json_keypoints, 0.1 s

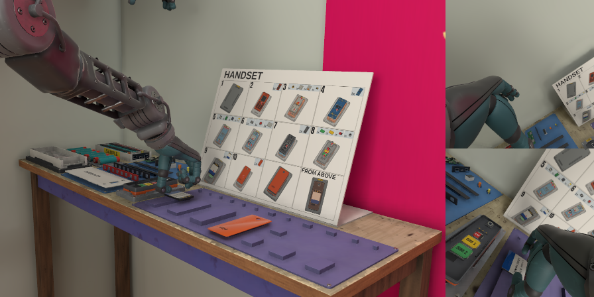R 262 -225 17, 1 1 -100, 100 0 1, 24, tips 17 20 106, 17 74 108, 6 44 74, -10 40 66. L 340 -21 445, 0 0 -100, -100 0 0, 96, tips 15 12 123, 21 -106 124, 4 -106 125, -13 -107 122. Base. Camera -343 -997 296, 68 71 -18, 73 -69 2
{"right": {"points": [261.3, -225.6, 137.0, 240.3, -224.7, 16.8, 284.6, -224.7, 17.2], "thumb": [16.8, 19.6, 106.3], "index": [16.7, 74.2, 107.9], "middle": [5.7, 43.6, 74.0], "ring": [-10.1, 40.3, 65.6]}, "left": {"points": [339.7, -20.9, 565.5, 281.7, -20.9, 445.5, 397.7, -20.9, 445.5], "thumb": [15.1, 12.0, 123.1], "index": [21.1, -105.7, 124.2], "middle": [4.0, -106.3, 125.3], "ring": [-12.5, -106.9, 121.6]}, "base": [0.0, 0.0, 0.000]}

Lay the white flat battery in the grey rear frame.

{"right": {"points": [260.6, -225.0, 128.0, 239.5, -224.0, 7.8, 284.0, -224.0, 8.2], "thumb": [16.6, 19.6, 106.6], "index": [17.0, 74.0, 107.8], "middle": [5.7, 43.6, 74.1], "ring": [-10.2, 40.2, 64.9]}, "left": {"points": [340.0, -20.9, 565.4, 282.0, -20.8, 445.4, 398.0, -20.8, 445.4]}, "base": [-0.1, 0.0, 0.000]}
